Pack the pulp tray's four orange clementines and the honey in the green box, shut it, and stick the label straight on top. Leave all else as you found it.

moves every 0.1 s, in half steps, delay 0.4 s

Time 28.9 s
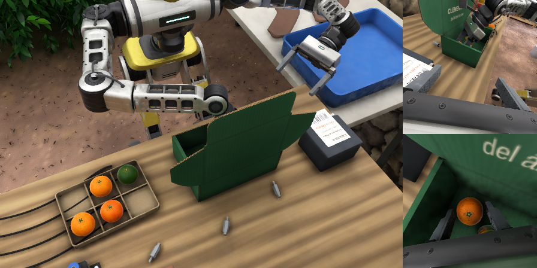C553 R538709382547585477455500411061e440663402 L569682430433545441433499574110e603680531

R498432499
R495408502
R488404503500500500505
R464420496502510501500
R441446490504520502500
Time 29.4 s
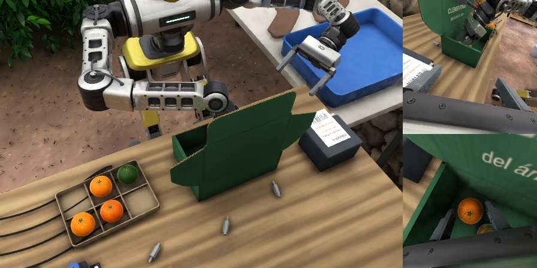C553 R538704382547585477455500411061e440662402 L569682430433545441433499574110e603680531

R418474481505528503500e439476502
R403496476507532503500
R397504471509536504500
R397506469509536504500
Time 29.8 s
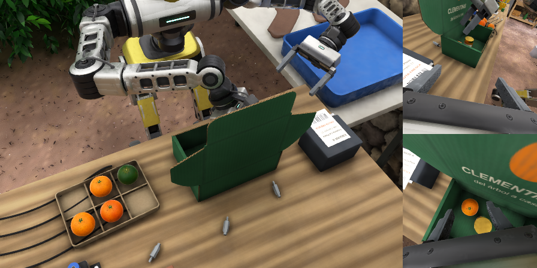C553 R532685381546585475451501413066e438653403 L569682430433545441433499574110e603680531

R400506464509536504500
R402506460510536507500
R403506456510534507500
R405506453511534505500
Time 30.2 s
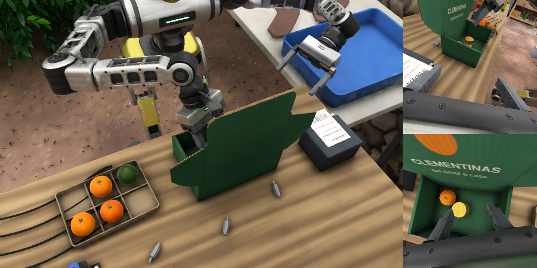C553 R511684376537588469431504428066e423650403 L569682430433545441433499574110e603681531

R406510451511536505500
R409514450510536507500e469502510
R409518450510534507500e473500509
R408520452510534507500
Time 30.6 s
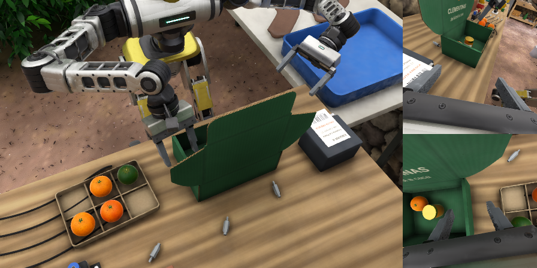C553 R490685366524591468414505449066e410651405 L569682430433545441433499574110e603681531

R408522452510536507500
R411524454510534507500
R425522462508528506500
R443516471505522504500
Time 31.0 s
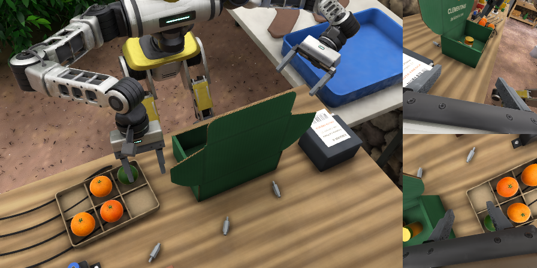C553 R469689355512595470403504474066e403652407 L569682430433545441433499574110e603680531

R470508484503512504500
hold
hold
hold
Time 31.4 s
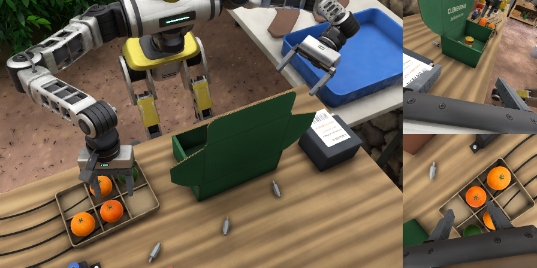C553 R452693346501597476400501498066e399654408 L569682430433545441433499574110e603680531

hold
hold
R499522497
R498544495
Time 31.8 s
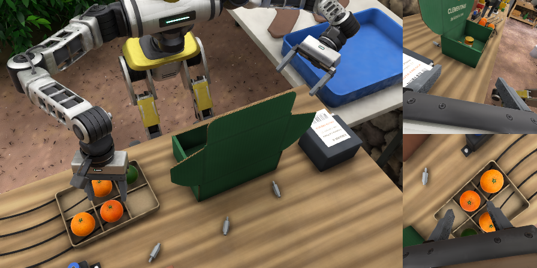C553 R449694344499597476400500501066e399654407 L569682430433545441433499574110e603680531

R497552492
R499548493500500500496
R500542491
R500534491
R500520496
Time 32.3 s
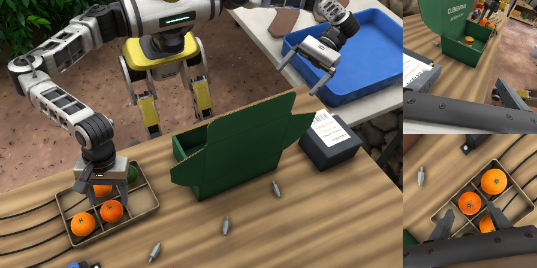C553 R449700344499597476400499501066e399656407 L569682430433545441433499574110e603680531

hold
hold
R500500500500500500496
hold
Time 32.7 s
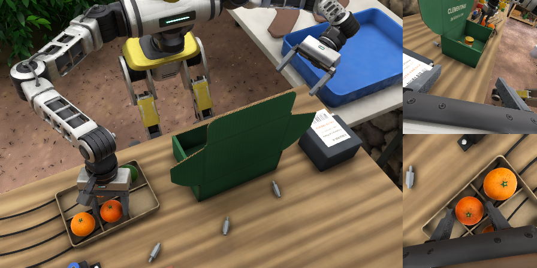C553 R449708342499597476400499501062e399660407 L569682430433545441433499574110e603680531

R500500500500500500496
hold
R500500500500500500496
hold
R500494500500500500496
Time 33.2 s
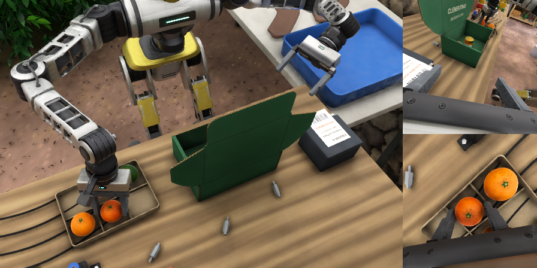C553 R449709342499597476400499501058e399660407 L569682430433545441433499574110e603680531

R500472500
R504444502498500499506
R514424509
R525420516e518460500
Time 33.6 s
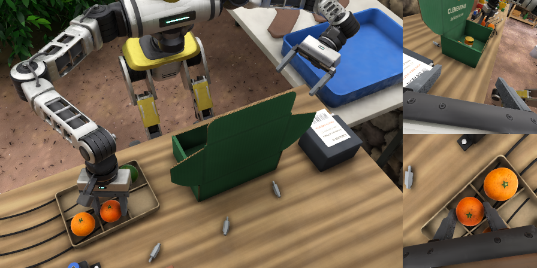C553 R449709342499597476400499501053e399660407 L569682430433545441433499574110e603680531

R531436519
R529458518
R517480510
hold
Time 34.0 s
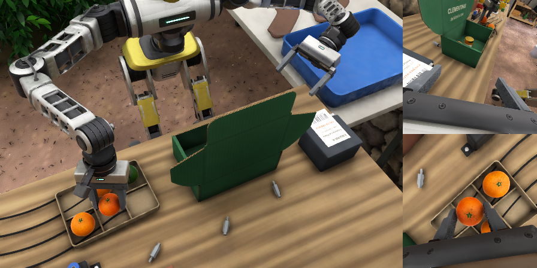C553 R450698343500597476400500501052e400657407 L569682430433545441433499574110e603680531

hold
hold
hold
R525494518500498500500
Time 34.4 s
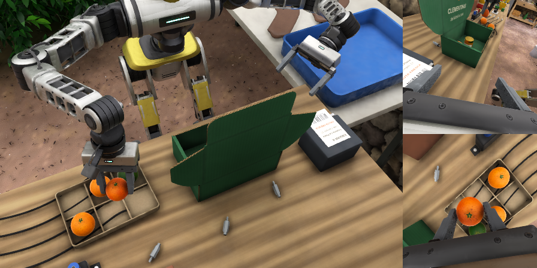C553 R456688346499597475400500501052e404651407 L569682430433545441433499574110e603680531

R552486536500496500500
R571478547500494500500
R579478553500494500500
R583480555500494500500
R584482556500492500500
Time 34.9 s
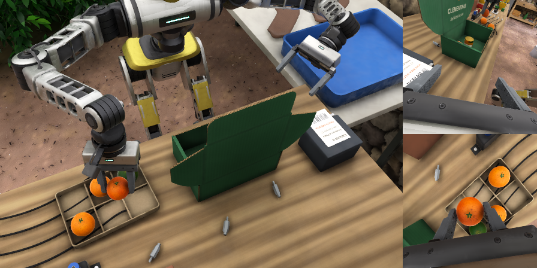C553 R457688348500597476400500501052e404651407 L569682430433545441433499574110e603680531

R585484558500492500500
R585488558500492500500
R583492557502492501500
R584494556503494499500e561482502
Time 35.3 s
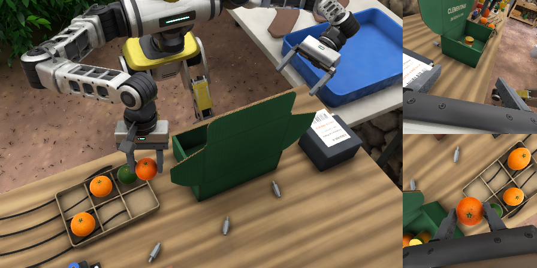C553 R474683359501597475400500496052e412648405 L569682430433545441433499574110e603680531

R584496556501494498500
R585500558500492500500
R586504556500492500500
R584510556500494500500
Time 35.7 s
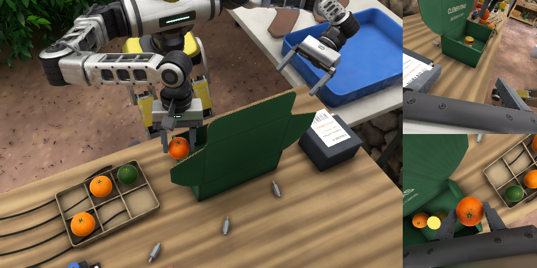C553 R493681372502597476401499490052e424645404 L569682430433545441433499574110e603680531

R581522554501494498500
R573536550501492498500
R551562533
R526586515
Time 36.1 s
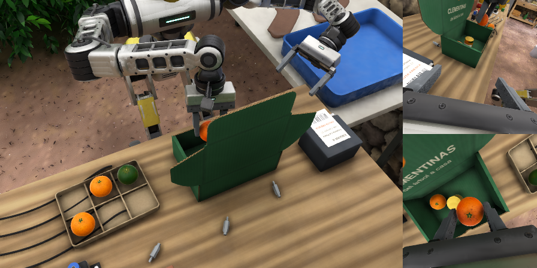C553 R511681385503597476401499485052e440642406 L569682430433545441433499574110e603680531

R508588502
R501576498
R499558497
R500544500500500500510
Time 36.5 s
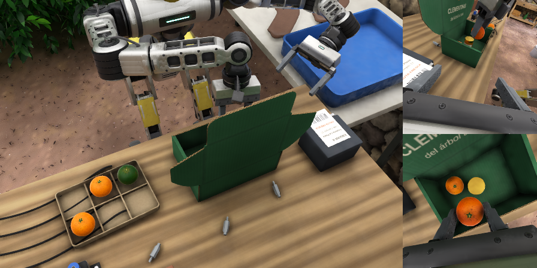C553 R526689395504597477402499481052e452645408 L569682430433545441433499574110e603680531

R500524500
hold
R500500500
hold
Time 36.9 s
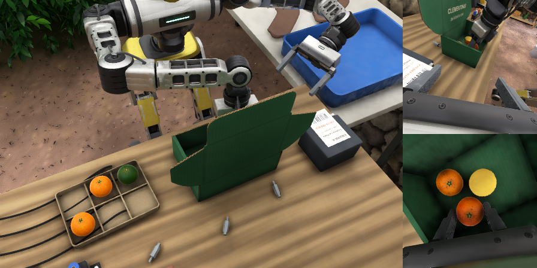C553 R528706395504597477402500481052e453653406 L569682430433545441433499574110e603680531

hold
R500468500
R500436500
R499412502
R493406501500500500504
R467420491500502500500
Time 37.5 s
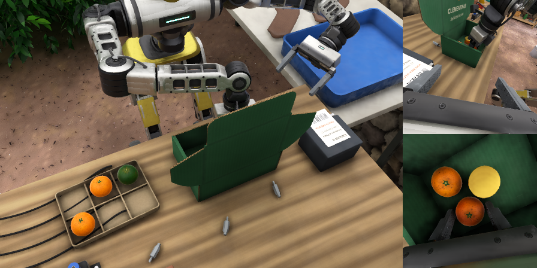C553 R528709395504597477402500480062e453655406 L569682430433545441433499574110e603680531

R437444479500504500500
R416472471500506500500
R405492466500508500500
R402502464500506500500
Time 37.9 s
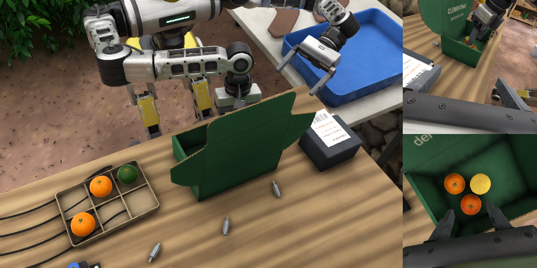C553 R527692396505597477402500480066e453646408 L569682430433545441433499574110e603680531

R402502464500506500500
R404504463500508500500
R404504463502508501500
R403506463501506503500e417510512
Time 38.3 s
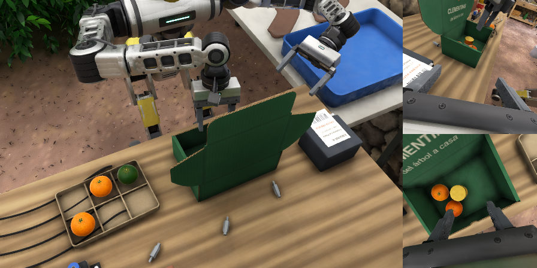C553 R510684389504597476401500485066e437644405 L569682430433545441433499574110e603680531

R403506463499506502500e419510517
R404508463500506500500e422514520
R404512463500506500500
R404518463499508502500
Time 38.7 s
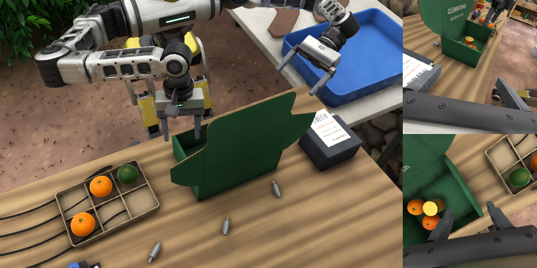C553 R489685381503597476401501490066e417647404 L569682430433545441433499574110e603680531

R404522463499508502500
R407524463502506501500
R411522464500506500500
R425518471499506502500
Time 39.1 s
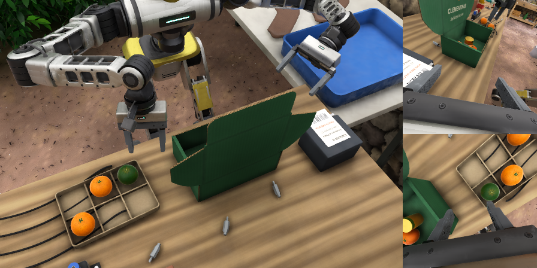C553 R468687373502597476400501494066e400650408 L569682430433545441433499574110e603680531

R446514479499504502500
R472508489
hold
R500500500
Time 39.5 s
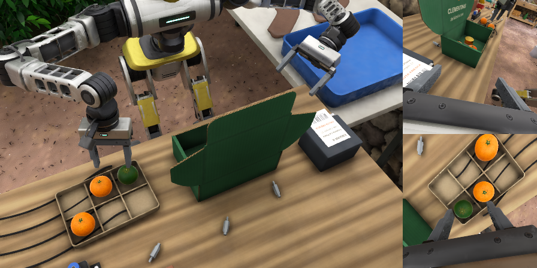C553 R447692364501597476400500499066e387655414 L569682430433545441433499574110e603680531

hold
R500504500
R499522497
R500540496
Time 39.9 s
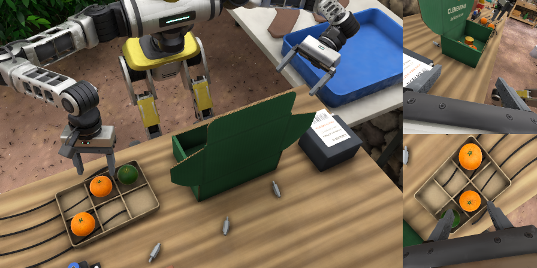C553 R440694361499597476400500501066e383657416 L569682430433545441433499574110e603680531

R499548493
R500548491500500500496
R500542491
R500534491e500500500
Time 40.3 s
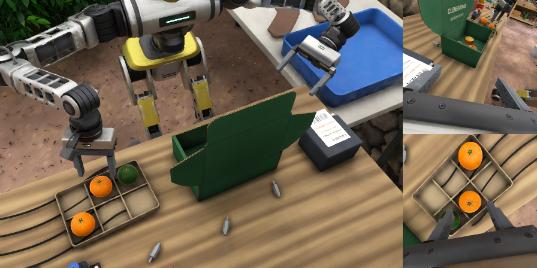C553 R440697361499597476400500501066e383658416 L569682430433545441433499574110e603680531

R500520496e500498500
hold
hold
R500498500500500500496
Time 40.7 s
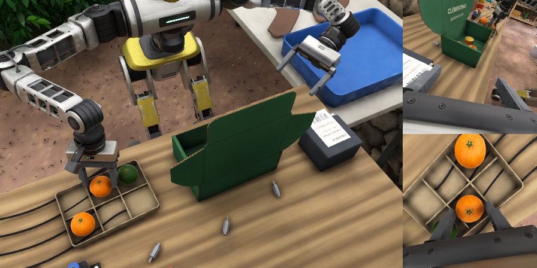C553 R440707359499597476400499501062e383661416 L569682430433545441433499574110e603680531

hold
R500500500500500500496
hold
R500500500500500500496
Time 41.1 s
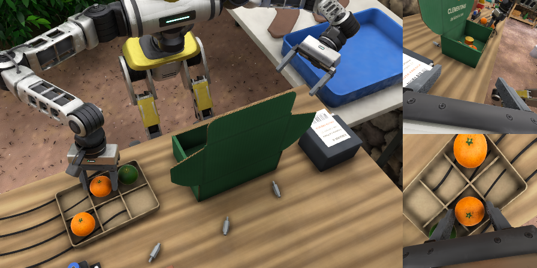C553 R440708359499597476400499501062e383661416 L569682430433545441433499574110e603680531

hold
R500496500
R500472500500500500496
R503444499
R515426505500500500506
R528420511
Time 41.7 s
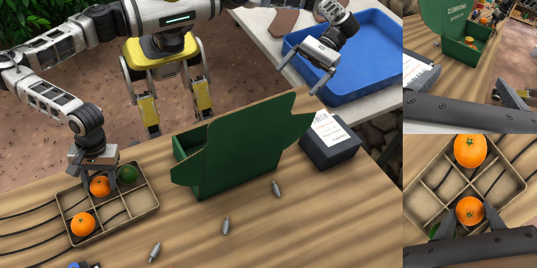C553 R440708359499597476400499501053e383661416 L569682430433545441433499574110e603680531

R533436514
R532458511
R520480505
hold
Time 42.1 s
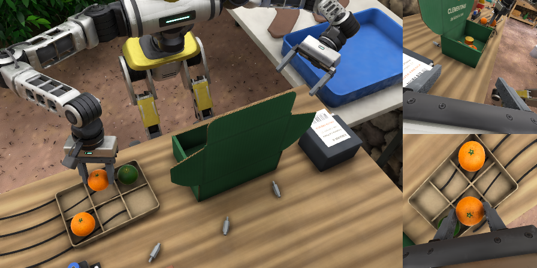C553 R441698359499597476400500501052e385658415 L569682430433545441433499574110e603680531

R502500501
hold
R504498502
R526494510500496500500
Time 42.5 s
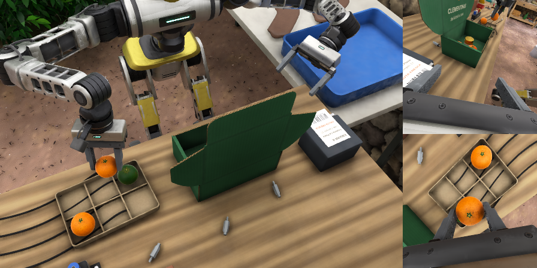C553 R447688362499597476400499501052e389654413 L569682430433545441433499574110e603680531

R552488520500492500500
R575482529500488500500
R588480533500484500500e551474480
R592478535500484500500
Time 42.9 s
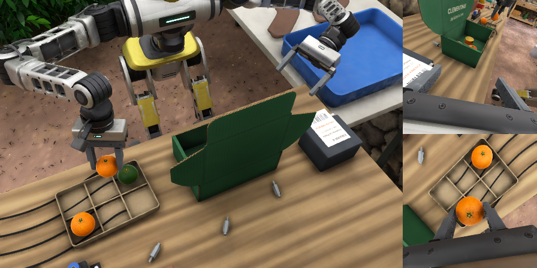C553 R447688362499597476400500501052e389654413 L569682430433545441433499574110e603680531

R591480537500484500500
R591482537500484500500
R592486535501484498500
R594492536501484498500
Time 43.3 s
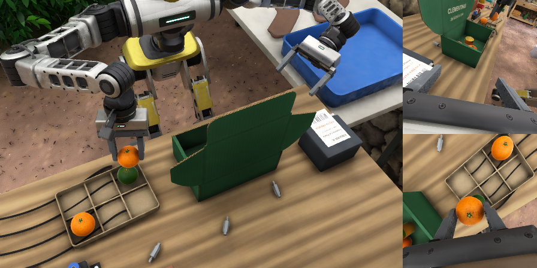C553 R462684368501597476400499492052e398650409 L569682430433545441433499574110e603680531

R592504535500484500500
R587522532500484500500
R577544530500486500500
R550570517
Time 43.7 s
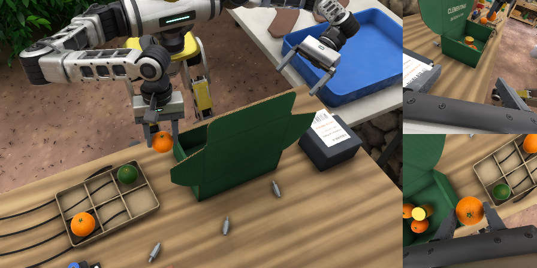C553 R483681376504597476402499480052e413646406 L569682430433545441433499574110e603680531

R523586507499498497500e513532491
R507584499e497532492
R501572498
R500558500
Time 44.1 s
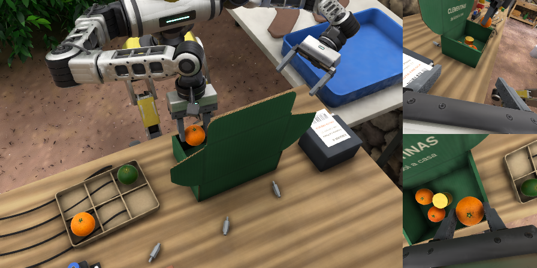C553 R501685383506597477405499469052e428646404 L569682430433545441433499574110e603680531

R500542500500500500511
R498522499
hold
hold
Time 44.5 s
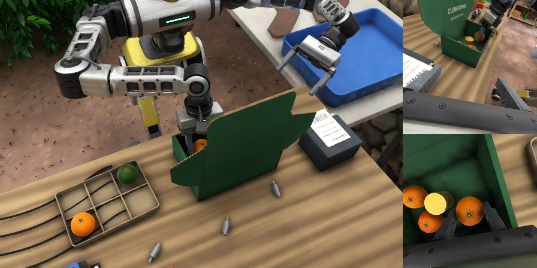C553 R505703384508597477405500468052e429653402 L569682430433545441433499574110e603680531

hold
hold
R500468500
R500434500
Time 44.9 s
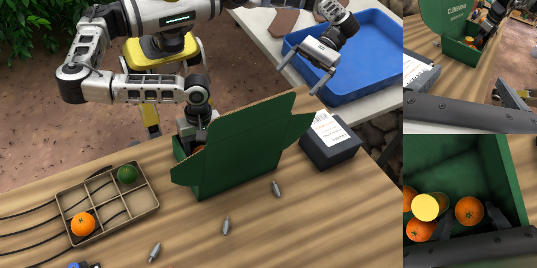C553 R505709384508597477405500468063e428656401 L569682430433545441433499574110e603680531

R499410502
R494404499500500500504
R468422483499502502500
R439450465497508501500
R420476449496510498500
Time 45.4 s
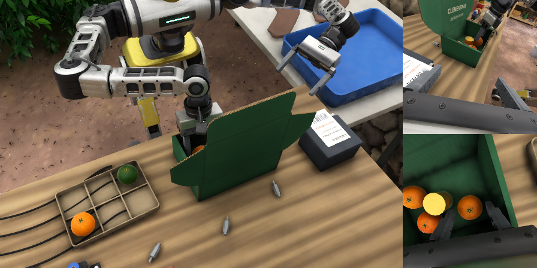C553 R505699384508597477405500468063e428653402 L569682430433545441433499574110e603680531

R412496443494510499500
R410506442494510499500
R410510442496510500500
R410512442496510500500e439510516
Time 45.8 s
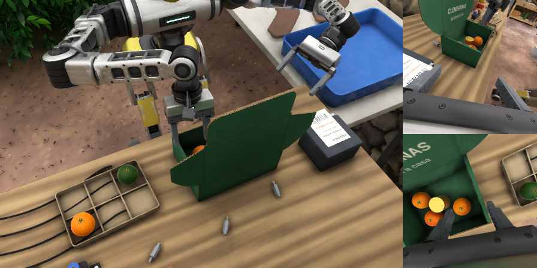C553 R496685379507597475404500472067e424646404 L569682430433545441433499574110e603680531

R412512443496510500500
R412512443494510499500
R412514443494510499500
R410516442496510500500
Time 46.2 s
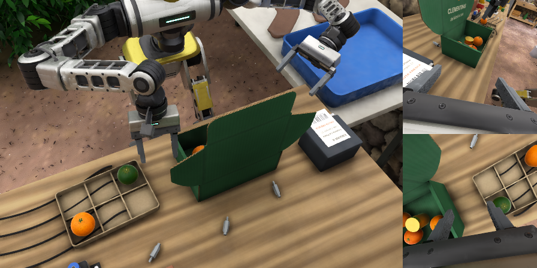C553 R476686366505596471402499479067e409649405 L569682430433545441433499574110e603680531

R413516441496510500500
R413516441494512499500
R416516444494510499500
R428514455496508500500
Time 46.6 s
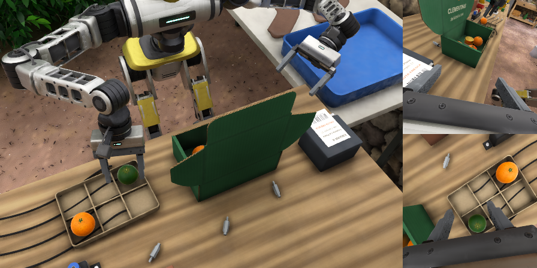C553 R457689353504594467401499486067e397653409 L569682430433545441433499574110e603680531

R447510466497506501500
R474504481498504499500
hold
R500500500
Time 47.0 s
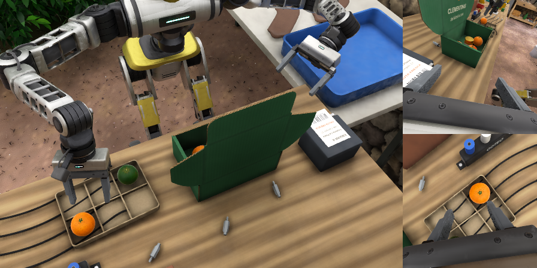C553 R438692340502593464400500494067e390656412 L569682430433545441433499574110e603680531

hold
R500504500
R501522498
R501542494e497506501
R501548489
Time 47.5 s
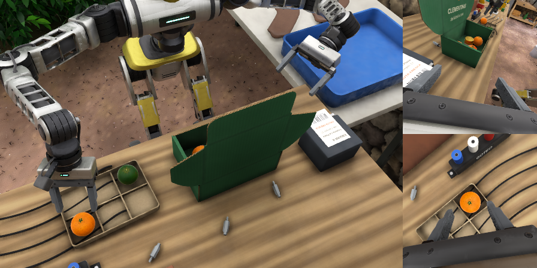C553 R433693337501593463400500496067e389658413 L569682430433545441433499574110e603680531

R500544487500500500496
R500540487
R502532487
R502518492
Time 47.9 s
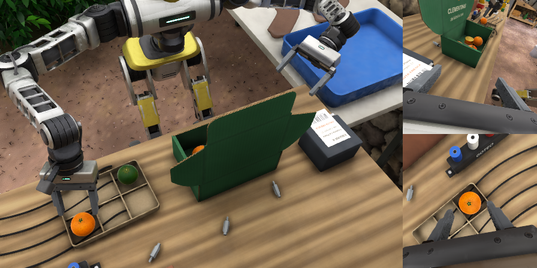C553 R433698336501593463400500496067e388659413 L569682430433545441433499574110e603680531

hold
R500500500
R500500500500500500496
hold
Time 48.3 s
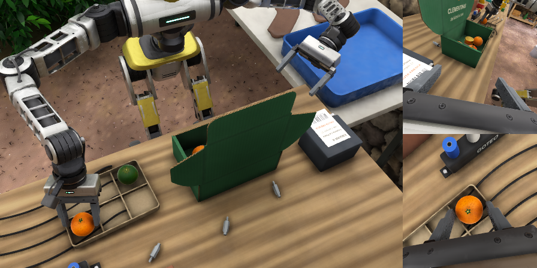C553 R433707333501593463400500496063e390661411 L569682430433545441433499574110e603680531

hold
R500500500500500500496
hold
R500500500500500500496
